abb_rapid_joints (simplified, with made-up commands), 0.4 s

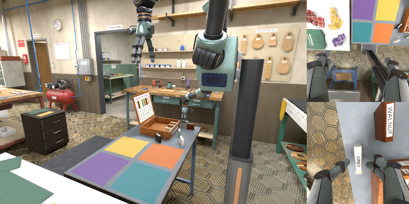R joints 13 40 40 44 -65 -121, 377 -611 858, 0 1 -100, 3 100 1, 37, tips 0 -28 146, 12 26 146, -12 26 147. L joints 19 145 127 -33 78 -70, 314 326 1462, 0 0 -100, 0 -100 0, 126, tips 0 75 145, 12 -74 147, -12 -74 147. Torso joints 928. Base. Camera -45 986 1458, 42 -87 -24, -90 -44 0
T_ROB_R: MoveAbsJ [13.0,40.2,40.4,44.3,-65.3,-121.1], v10, fine, tool0;
T_ROB_R: g_MoveTo 37.2;
T_ROB_R: Set_thumb [0.0,-27.9,145.8];
T_ROB_R: Set_index [11.5,26.5,146.5];
T_ROB_R: Set_middle [-11.5,26.5,146.9];
T_ROB_L: MoveAbsJ [19.0,145.2,126.6,-33.4,78.4,-69.7], v10, fine, tool0;
T_ROB_L: g_MoveTo 126.1;
T_ROB_L: Set_thumb [0.0,75.1,145.4];
T_ROB_L: Set_index [11.5,-74.1,146.5];
T_ROB_L: Set_middle [-11.5,-74.1,146.5];
Set_torso [928.0];
Set_base [0.0,0.0,0.0];

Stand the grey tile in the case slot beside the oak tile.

T_ROB_R: MoveAbsJ [12.9,40.2,40.4,44.1,-65.1,-121.0], v10, fine, tool0;
T_ROB_R: g_MoveTo 26.7;
T_ROB_R: Set_thumb [0.0,-21.8,145.8];
T_ROB_R: Set_index [11.5,21.5,146.5];
T_ROB_R: Set_middle [-11.5,20.5,146.9];
T_ROB_L: MoveAbsJ [19.0,145.3,126.6,-33.4,78.3,-69.7], v10, fine, tool0;
Set_base [-0.1,0.0,0.0];
